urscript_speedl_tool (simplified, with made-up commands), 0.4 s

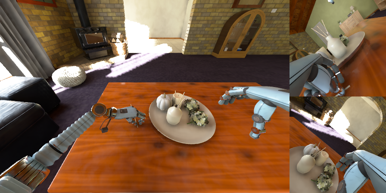R 300 243 207, 0 100 0, 0 0 100, 108, tips 16 23 126, 25 155 127, 7 155 127, -11 156 122, -28 156 103. L -45 507 371, 17 98 6, -94 18 -30, 12, tips 16 -75 126, 26 -103 127, 6 -103 128, -10 -63 71, -21 -61 62. Camera 526, 0 63 78, 100 0 0

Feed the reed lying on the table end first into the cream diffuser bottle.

right: speedl(in_tool([0.000, 0.000, 0.000, 0.00, 0.00, 0.00]), a=5)
right: rq_move(0)
right: set_thumb([0.000, 0.000, 0.000])
right: set_index([0.000, 0.000, 0.000])
right: set_middle([0.000, 0.000, 0.000])
right: set_ring([0.000, 0.000, 0.000])
right: set_little([0.000, 0.000, 0.000])
left: speedl(in_tool([0.000, 0.012, 0.009, 0.00, 0.00, 0.00]), a=5)
left: rq_move(255)
left: set_thumb([0.000, -0.006, 0.000])
left: set_index([0.000, 0.017, 0.000])
left: set_middle([0.000, 0.014, 0.000])
left: set_ring([0.000, 0.000, 0.000])
left: set_little([0.000, 0.000, 0.000])
